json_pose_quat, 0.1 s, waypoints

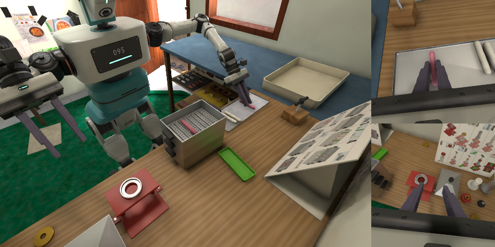R 449 -316 271, 66 7 -74, 10 -99 0, 52. L 514 443 22, 64 -4 -77, -6 -100 0, 16. Base. Camera 858 -307 600, -54 49 -68, 69 72 -3
{"right": {"position": [0.449, -0.316, 0.271], "rotation": [0.020, -0.933, -0.048, -0.357], "gripper": 0.052}, "left": {"position": [0.514, 0.443, 0.022], "rotation": [0.012, 0.940, -0.029, 0.339], "gripper": 0.016}, "base": [0.000, 0.000, 0.000]}

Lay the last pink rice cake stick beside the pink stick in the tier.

{"right": {"position": [0.450, -0.316, 0.271], "rotation": [0.020, -0.931, -0.053, -0.360]}, "left": {"position": [0.514, 0.442, 0.022], "gripper": 0.014}}
